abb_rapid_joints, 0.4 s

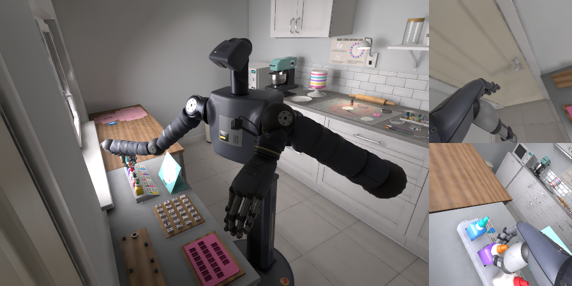R joints 29 38 57 45 -43 -101 102, 235 -753 102, 0 0 -100, -99 -16 0, 22, tips 15 28 124, 24 65 125, 6 66 125, -10 42 56, -22 41 51. L joints 71 71 -37 122 76 -97 42, 465 324 474, 0 0 -100, -100 0 0, 96, tips 15 12 123, 21 -106 124, 4 -106 125, -13 -107 122, -28 -104 102. Torso joints 802. Base. Camera 809 578 860, -64 -63 -44, -67 74 -7
T_ROB_R: MoveAbsJ [29.3,38.1,57.2,45.0,-43.0,-100.7,102.4], vmax, fine, tool0;
T_ROB_R: g_MoveTo 22.2;
T_ROB_R: Set_thumb [15.1,28.4,123.9];
T_ROB_R: Set_index [24.1,64.9,125.3];
T_ROB_R: Set_middle [6.2,66.3,124.9];
T_ROB_R: Set_ring [-10.4,42.4,55.8];
T_ROB_R: Set_little [-21.9,41.4,51.1];
T_ROB_L: MoveAbsJ [70.7,70.8,-36.9,122.1,75.6,-97.1,42.4], vmax, fine, tool0;
T_ROB_L: g_MoveTo 96.0;
T_ROB_L: Set_thumb [15.1,12.0,123.1];
T_ROB_L: Set_index [21.1,-105.7,124.2];
T_ROB_L: Set_middle [4.0,-106.2,125.3];
T_ROB_L: Set_ring [-12.5,-106.9,121.5];
T_ROB_L: Set_little [-28.1,-104.4,102.2];
Set_torso [802.0];
Set_base [0.0,0.0,0.0];

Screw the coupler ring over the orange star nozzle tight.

T_ROB_R: MoveAbsJ [28.7,37.7,57.0,46.2,-42.7,-100.5,101.1], vmax, fine, tool0;
T_ROB_R: g_MoveTo 20.7;
T_ROB_R: Set_thumb [14.6,27.8,123.9];
T_ROB_R: Set_index [24.1,65.4,125.3];
T_ROB_R: Set_middle [6.2,66.8,124.9];
T_ROB_R: Set_ring [-10.6,42.6,55.5];
T_ROB_R: Set_little [-21.4,41.3,51.3];
T_ROB_L: MoveAbsJ [70.7,70.8,-36.9,122.0,75.6,-97.0,42.4], vmax, fine, tool0;
Set_base [0.0,-0.1,0.0];
